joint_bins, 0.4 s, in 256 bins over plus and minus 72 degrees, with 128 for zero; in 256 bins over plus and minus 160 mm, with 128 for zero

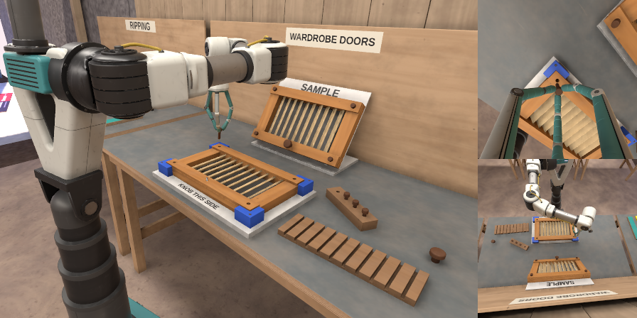R joints 94 20 -91 72 -90 90 -38, 606 -10 137, 0 -1 -100, 0 -100 1, 13, tips 0 -9 200, 12 9 201, -11 8 201. Torso joints 319. Base. Camera -345 -696 549, 77 48 -42, 53 -85 0

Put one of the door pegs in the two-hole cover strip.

126 126 126 127 125 127 129 0 128 128 128 128 128 128 128 128 128 128 128 128 128
